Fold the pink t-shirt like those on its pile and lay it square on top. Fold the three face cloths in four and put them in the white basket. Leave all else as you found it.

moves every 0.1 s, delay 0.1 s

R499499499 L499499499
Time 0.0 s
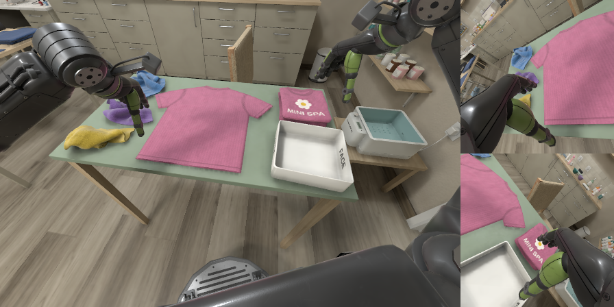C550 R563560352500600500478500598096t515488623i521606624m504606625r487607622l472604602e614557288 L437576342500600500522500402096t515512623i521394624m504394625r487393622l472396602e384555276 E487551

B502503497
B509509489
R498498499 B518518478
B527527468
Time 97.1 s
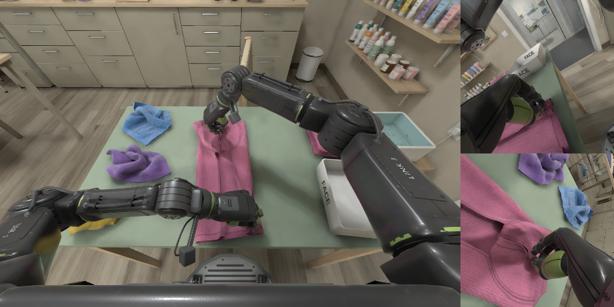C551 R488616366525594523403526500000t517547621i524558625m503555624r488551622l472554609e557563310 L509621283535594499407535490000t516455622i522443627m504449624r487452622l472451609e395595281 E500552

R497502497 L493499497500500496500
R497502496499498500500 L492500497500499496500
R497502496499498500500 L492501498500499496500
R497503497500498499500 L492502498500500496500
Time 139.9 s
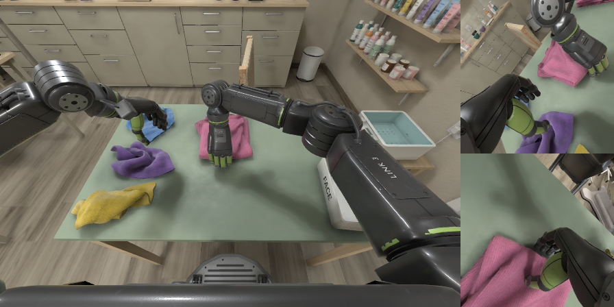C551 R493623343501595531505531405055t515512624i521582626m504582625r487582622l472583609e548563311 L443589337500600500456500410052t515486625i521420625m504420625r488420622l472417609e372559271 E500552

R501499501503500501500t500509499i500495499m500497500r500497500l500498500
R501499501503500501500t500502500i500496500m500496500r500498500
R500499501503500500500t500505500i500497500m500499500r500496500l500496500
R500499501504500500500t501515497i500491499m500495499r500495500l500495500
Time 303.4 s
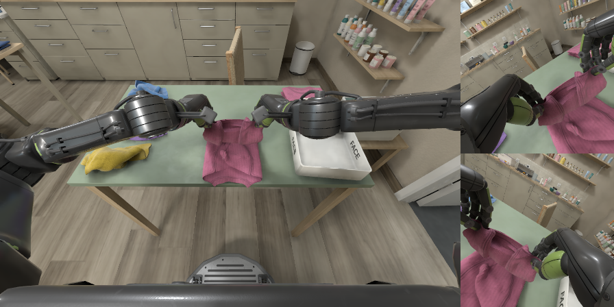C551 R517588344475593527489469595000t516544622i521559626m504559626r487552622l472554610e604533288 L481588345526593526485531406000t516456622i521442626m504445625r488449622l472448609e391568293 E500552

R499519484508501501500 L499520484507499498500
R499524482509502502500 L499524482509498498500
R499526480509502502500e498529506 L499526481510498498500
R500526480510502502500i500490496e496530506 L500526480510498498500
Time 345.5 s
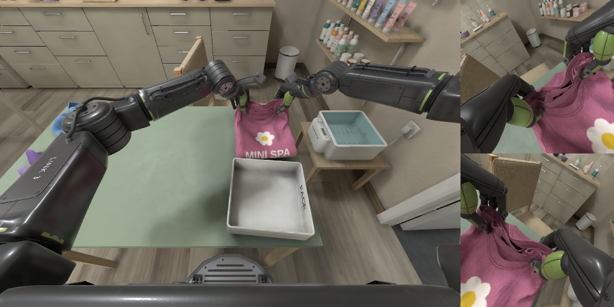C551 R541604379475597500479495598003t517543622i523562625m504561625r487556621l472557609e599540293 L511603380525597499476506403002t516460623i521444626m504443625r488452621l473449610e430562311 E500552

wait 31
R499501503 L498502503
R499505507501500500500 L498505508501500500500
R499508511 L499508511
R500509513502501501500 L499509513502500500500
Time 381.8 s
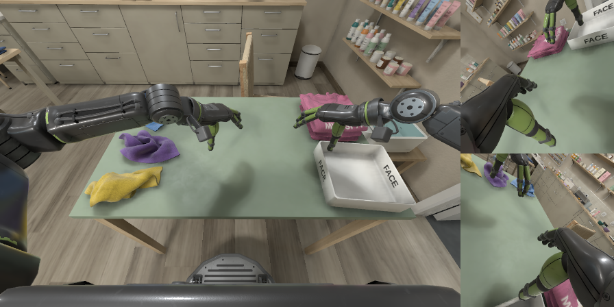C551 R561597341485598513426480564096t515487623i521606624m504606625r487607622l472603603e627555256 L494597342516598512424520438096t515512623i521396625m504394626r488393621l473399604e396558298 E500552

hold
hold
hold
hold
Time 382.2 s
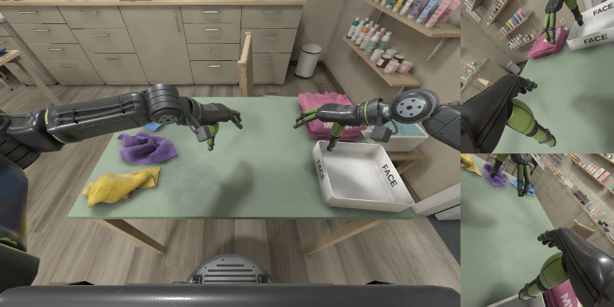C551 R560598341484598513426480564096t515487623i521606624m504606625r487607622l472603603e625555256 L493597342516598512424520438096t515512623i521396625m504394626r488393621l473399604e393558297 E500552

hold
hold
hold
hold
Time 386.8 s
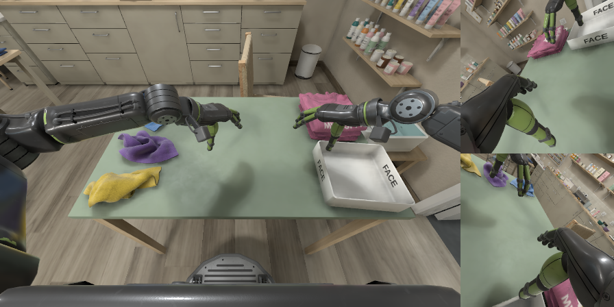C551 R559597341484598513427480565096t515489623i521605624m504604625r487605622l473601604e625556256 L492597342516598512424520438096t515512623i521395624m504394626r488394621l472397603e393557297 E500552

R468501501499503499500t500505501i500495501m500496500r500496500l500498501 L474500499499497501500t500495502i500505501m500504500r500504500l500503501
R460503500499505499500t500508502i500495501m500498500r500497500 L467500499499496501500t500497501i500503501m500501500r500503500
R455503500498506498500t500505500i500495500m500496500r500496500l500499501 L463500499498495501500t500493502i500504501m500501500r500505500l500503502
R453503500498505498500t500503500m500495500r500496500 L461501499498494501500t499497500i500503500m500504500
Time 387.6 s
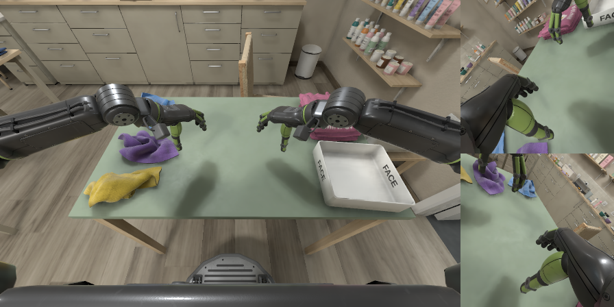C551 R529600342490599510434486574084t515497626i521596625m504597625r487598622l472599605e613559280 L466598342511599510433515428086t515503625i521404626m504401625r488403621l472403606e377556281 E500552

R454503501498505499500t500507500i500495500m500495500r500495500l500493503 L462500499498494501500t500492500i500503500m499505500r500506500l500504502
R454503501499505498500t500505500i500495500m499495500r500495500 L462500500498494501500t500496500i500503500m500505500
R455503501499506498500t500505500i500497500m500499500r500493500l500495502 L463501500498495502500t500492500i500508500m500505500r500506500l500506502
R455504500498506499500t500516500i500492500m500496500r500494500l501496501e455501527 L463501499498495502500t500497500i500503500m500505500
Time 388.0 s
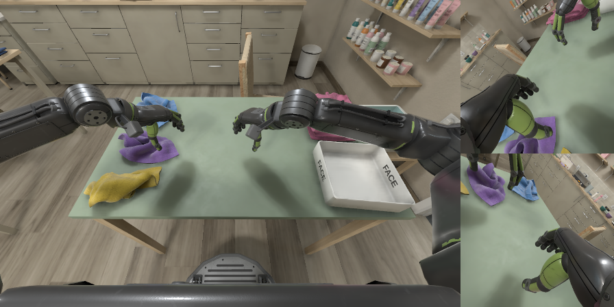C551 R506603343493599508441490580070t515504625i521589625m504590625r487591622l472591608e598562295 L448599342508599507440511421075t515497625i521408626m504407625r488411621l472407608e371555271 E500552

R456504500498505499500t500504500i500495500m500495500r500495500l501494500 L463500499498494502500t500497500i500507500m500505500r500505500l500507501
R456503501499505499500t500503500i500495500r500495500l500496500 L463500500498494502500t500497500i500503500m500505500l500504500
R456503501499505499500t500502500i500495500m500495500r500495500l500497499 L464500500498495502500t500492500i500508500m500505500r500505500l500504500
R455503501499505499500t500503500m500495500r500495500l500496500 L463500500498495502500t500497500i500503500m500505500r500504500l500503500
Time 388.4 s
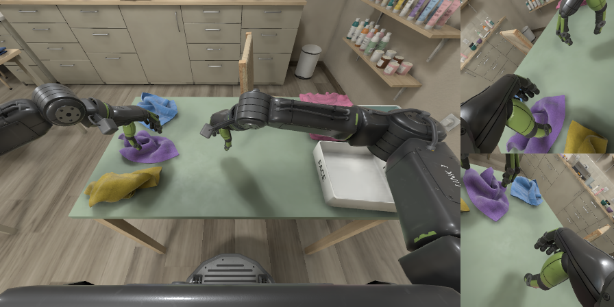C551 R487605343496600505448494585056t515512625i521583625m504585625r488584622l473584609e578562306 L431600343505600505446507416064t515493625i521415626m504414625r488416621l472415610e367554262 E500552

R455503500499506499500i500495500m500495500r500495500l500495500 L464500499499494502500t500493500i500503500m500505500r500505500l500504500
R456503500498506498500t500503500i500496500m500495500r500495500l500495500e449499506 L464500499499494502500t500497500i500505500m500505500r500505500l500504500
R457503501498505498500t500504500i500495500m500495500r500495500l500495500e448495503 L464500499498495501500m500505500r500505500l500504500
R461502501499504499500i500496500m500495500r500495500l500496500 L468500500498495501500t500496500i500506500m500505500l500504500
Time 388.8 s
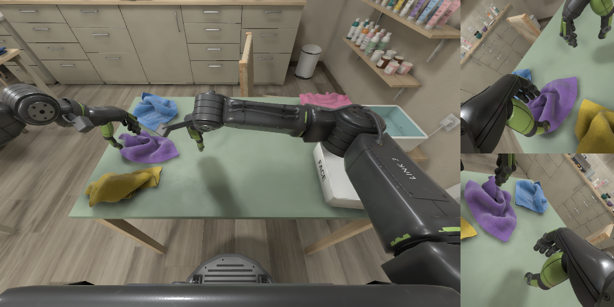C551 R467607344498600502456498590047t515515625i521577625m504579625r488578622l473579609e556563310 L415600343502600503453503412052t515486625i521420626m504420625r488421621l472420609e365553255 E500552

R467502500500504500500t500504500i500496500m500495500r500496500l500496500 L473500500499496502500i500505500m500505500r500503500l500504500
R476501500500503500500m500499500r500497500 L480499499499497502500t500495500m500504500
R484500500500502500500t500512498i500493499m500497499 L487498499499498501500t500498499i500503499m500501499
R493500499t500501500i500499500m500499500 L494498499t501491499i500505499m500503500
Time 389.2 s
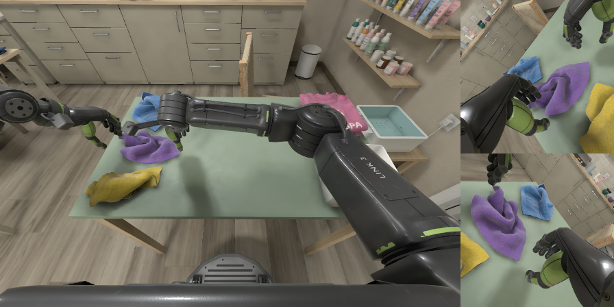C551 R452608345500600500461500592038t515520625i521572625m504574625r488573622l473574609e539563310 L402601343500600500459500409042t515483625i521426626m504426625r488426621l472424609e364553251 E500552

R499499499t500507498i500496499m500497499 L499498500500499500500t500498500i501500500m500501500
Rt500496500i500503500m500499500
hold
Rm500500501 L501499499i500499500
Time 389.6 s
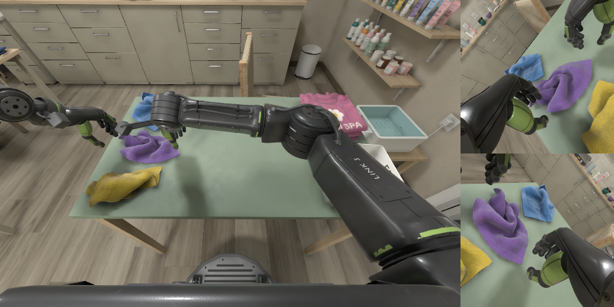C551 R450608345500600500462500592028t515526623i521568625m504572625r488572622l473574609e537563309 L400601343500600500460500408036t515478624i521428626m504427625r488426621l472425609e364553251 E500552

hold
R502499499 L502499498
hold
R502499499 L502498499
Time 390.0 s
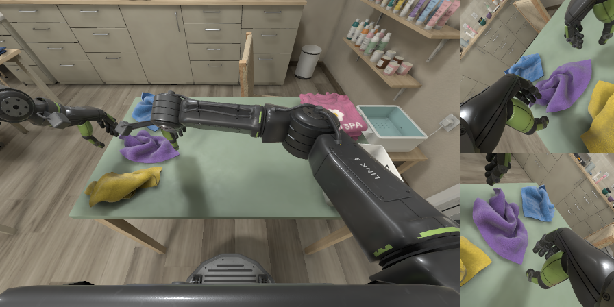C551 R450608345500600500462500592034t515522624i521571625m504572626r488572622l473574609e537563309 L400601343500600500460500408037t515479625i521427626m504427625r488426621l472425609e364553251 E500552

hold
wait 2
R494504502t500502500m500499499r500499500l500499500 L502508504500498500500t500498500i500502500m500501500r500502500l500502500
R487510504500499500500t500507499i500497500m500497499r500498500l500498500 L503519509501495500500t500499500i500501500r500505500l500504500
R485515505500498500500t500503500i500499500m500499500 L503526510500493501500t500492498i500504499m500502499e502503511
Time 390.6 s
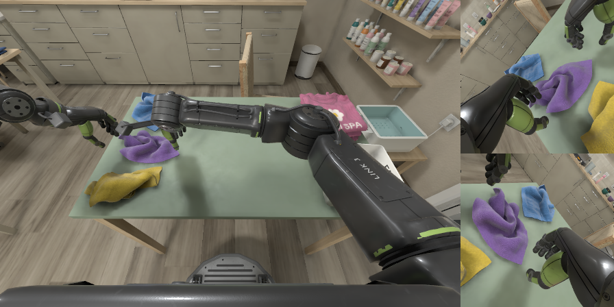C551 R449609346500600500461500592034t515522624i521571625m504572625r488572622l473574609e536563309 L401602344500600500461500408037t515479625i521427626m504427625r488426621l472425609e364553252 E500552

R487517505500497500500t500509499i500496500m500497500r500498500l500498500 L502528508500492501500t500495500i500504500m500505500l500504500e503503511
R493519502500497500500t500500501i500499500m500500501l500499500 L503527505501492500500t500490498i500505499m500502499r499502500e502504507
R498520500t500507498i500496499m500498499 L502528502501494500500t502481495i499510498m500505499
R500519499t500495501i500501500m499500500 L502526500t500497500i500502500m500501500r500501500
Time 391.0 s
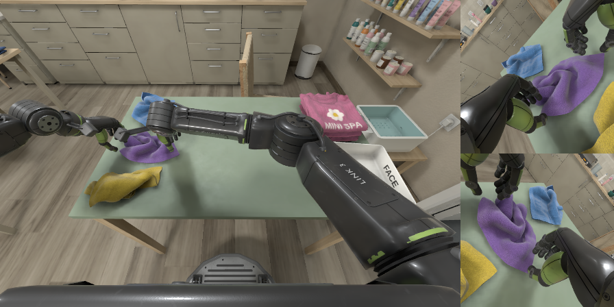C551 R444617347500600499458501591024t515530623i521568625m504569625r488570622l472572609e530567307 L402614348500600500472500404026t515473624i521432625m504431625r488431621l472430610e366554255 E500552

R500517499m499500500 L501523499500499500500t501492498i500505499m500503500r500505500l501505500
R501510499i500502501m500501501 L501513498t499512503i500495501m500500501r500501500l501500500
L500503499i500496501r500499500
L501499499i500494501m500499501
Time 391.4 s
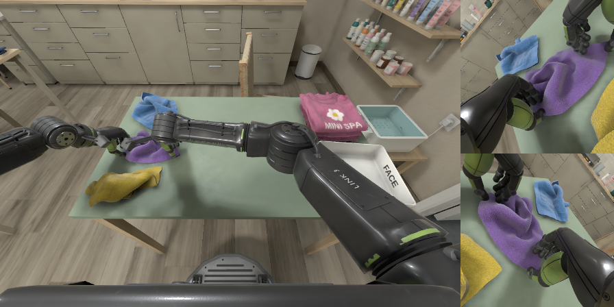C551 R443624348500600500458500591028t515526624i521569625m503569625r488569622l472572609e529571306 L402624348500600500475500403014t516464622i521437624m504434624r487435621l473433610e366557257 E500552

Li500496501m500499501r500499500
Li500497501
R501499500
R501500500 L501500499
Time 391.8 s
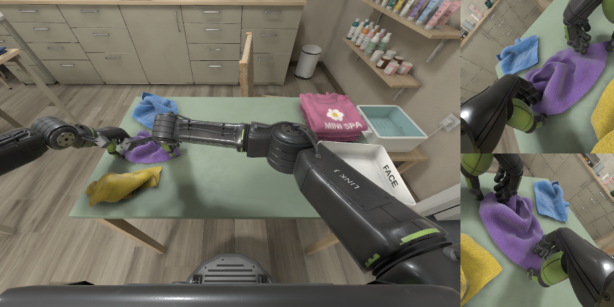C551 R443624348500600500458500591029t515525624i521569625m504569626r488569622l472572609e529571306 L402624348500600500475500403026t515473624i521432625m504432626r487432621l473430609e366557257 E500552

R501502499 L501501499
R501502498
R501502499
R501502499 L501501499
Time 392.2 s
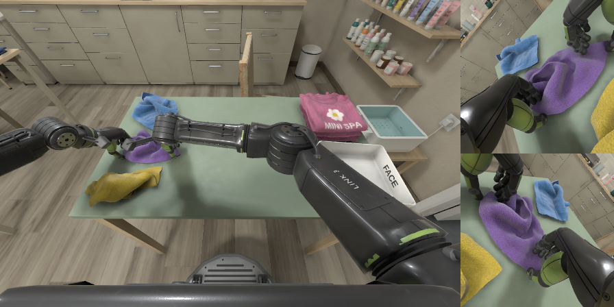C551 R443625348500600500458500591029t515525624i521569625m504569626r488569622l472572609e529571306 L402624348500600500475501403026t515474624i521432626m504432626r487432621l473430609e366557257 E500552

R501502499 Lm500500499
hold
L501501499
hold
Li501499500
Lm500500501
hold
R501502499t500503500i500499500m500499500r500494500l500494500 L501501499t500497500i500501500r500505500l500505500
Rt500510498i500496499m500498499 Lt501489498i499506499m500502499
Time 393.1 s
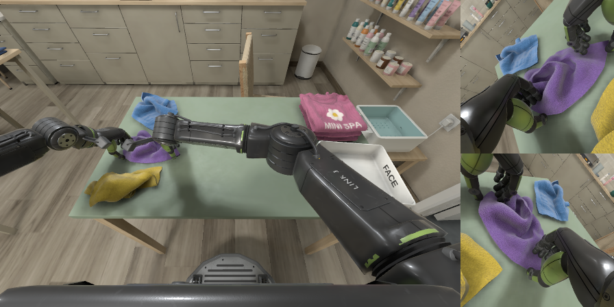C551 R443625348500600500458500591028t515525624i521568625m504569625r488569622l472572609e529571306 L401625349500600501475501403026t515474624i521433625m504433625r487432621l473430609e366557258 E500552

R501502499t501516496i500492498m500496499 L501502499t501482495i499510497m500504498r500505500l500505500
R501502499t501515496i500492498m500496499r500498500l500497500 Lt501484495m500504499r500503500l500503500
Rt501507498i500495499r500498500 Lt500493498i500505499r500502500
Rt500500501i500499500l500498500 Lt500502501i500500501m500500501r500502500l500502500
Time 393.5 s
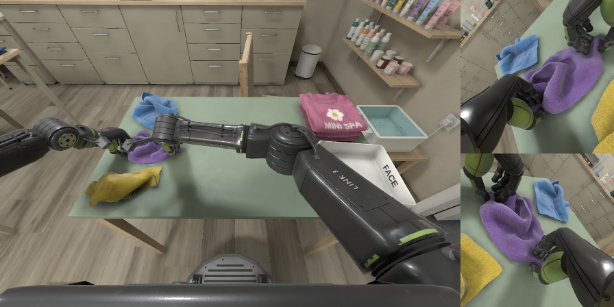C551 R443625348500600500458500591013t516536622i521564624m504566624r488564622l472566609e529571306 L402625349500600501475501403009t516461622i521439624m504436624r487437621l473435610e366557258 E500552

R502502498t499495502i500501501m500500501r500498500l500498500 Lt500505502i500499501r500502500
Rt499494502i500502501r500498500 L501501499t500505502i500499501r500502500l500502500
Rm500500501r500498500l500498500 Lt500505502i500499501r500502500l500502500
Rt500496501r500498500 Li500498501
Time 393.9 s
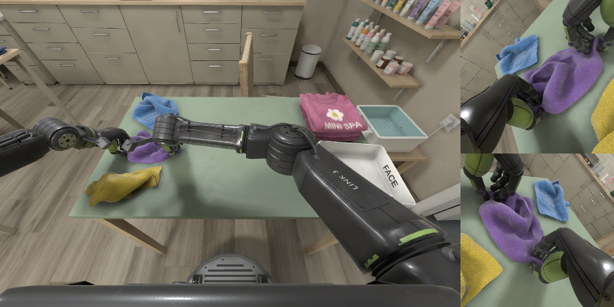C551 R443625348500600500458500591011t516537622i521561624m504564624r488561622l472563609e529572306 L401625349500600501475501403009t515462622i521440624m504437624r487440621l473438610e366557258 E500552

Rt500497501i500502501 L501502499t500503501m500500501
Rt500497501 Lr500501500l500501500
Lt500502501
R501503500t500498501r500502500l500502500 Lt500503501r500498500l500498500
Rt500501500m500501501r500501500l501500500 Lm500501501r500496500l500496500
R501502500t501508498i500499500m500500501
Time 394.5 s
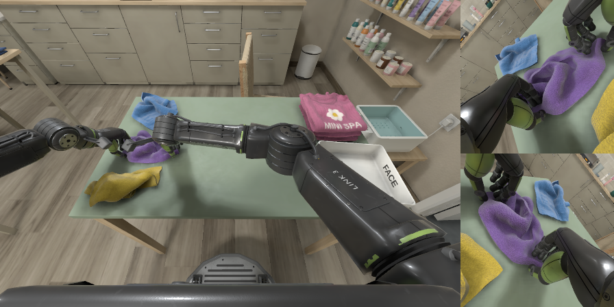C551 R442625348500600500458500591015t515531624i521561624m504564624r488560622l472562609e528572306 L401625349500600501475501403013t515466624i521439625m504438625r487442621l472440610e366557258 E500552

R501502500t501514496i500497499m500498500r500499500l500499500 Lt500502500i501499501
Rl500499500
Rt501513495i500494498m500497499r500499500 Lt500497499r500505500l500505500
R501502499t501513495i500493498m500497499r500499500l500499500 L501502498t501490498i500503499m500501500
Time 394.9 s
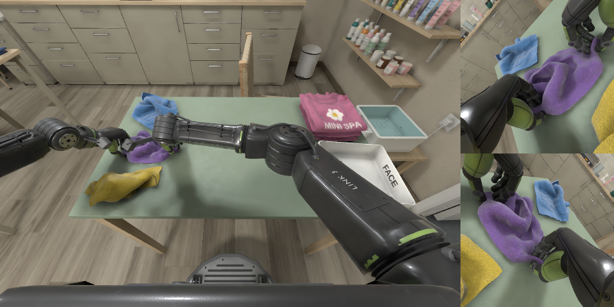C551 R442625349500600500458500591004t516541622i521559624m504562624r488560622l472562609e528571306 L401625349500600501475501403015t515468624i521439625m504439625r487438621l472436610e366557258 E500552

R501502500t501512495 Lt501484495i499507497m500503499
Rt501511496r500499500l500499500 Lt501484495i499508497m500504499
Rt502518492i499489497m500496499r500499500 Lt502482492i499510496m500505498
Rt502520491m500495499l500499500 L501501499t502481492i499511496m500505498
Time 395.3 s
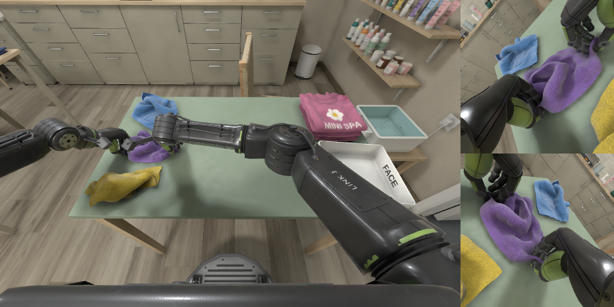C551 R442626349500600500458500591002t516542622i521559624m504560623r488559622l472561609e528571306 L401626349500600501475501403003t515459622i521441624m504441624r487443621l472441610e366557258 E500552

R501502500t503523489i499487496r500499500l500499500 Lt503478489i499513495m500505498r500501500l500501500
Rt503524488i500486495m500494498r500498500l500498500 L501501499t503477489i499514495
R501502500i500485495 L501502499i500515494m501505498r500502500l500502500
Rm501494498r500498500l500498500
Rt502523489i499486495 Lt503479490i500515495m501505499
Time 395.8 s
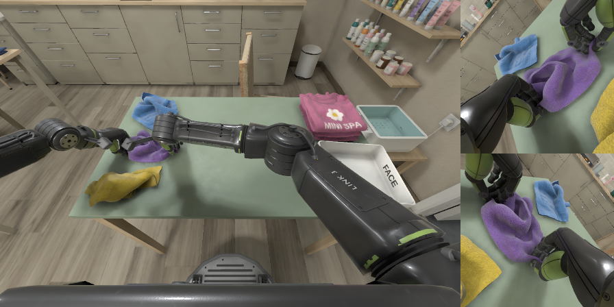C551 R442625349500600500458500591001t516542622i521558624m504558624r488557622l472559609e528571306 L402626349500600501475501403000t515456621i520441624m504443623r487444621l472442610e366557258 E500552

Rt502522489r500498500 Lt503480490r500501500
Rt502525487i499485494m500494498l500499500 Lt503477488i499516494m500506498l500501500
R501502500t503526487i499484494 L501502499t503476487i499517493m500506498r500501500
Lr500501500l500501500
R501502500m500493498l500499500 Lm500506498
Rt503527486r500499500 Lt503475487
Ri499484493m501493497
Rt503528486i499483493l500499500 Li498518493l500501500
Lr500501500
hold
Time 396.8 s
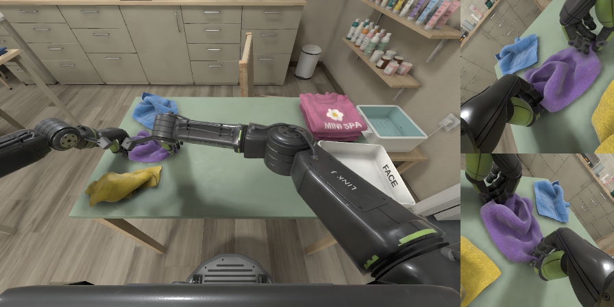C551 R442625350500600500458500591000t517542623i522558625m505557624r488554622l472555609e527571306 L401626349500600501475501403000t517455622i523441625m504447623r487447621l472445610e366557259 E500552

Lm501505498
Rm500493497r500499500
R501498499 L502498499
R502490498499501500500 L503489498
R503483498 L503481498
R504478497500502500500i498482493 L503476498i497520492r500501500l501501500
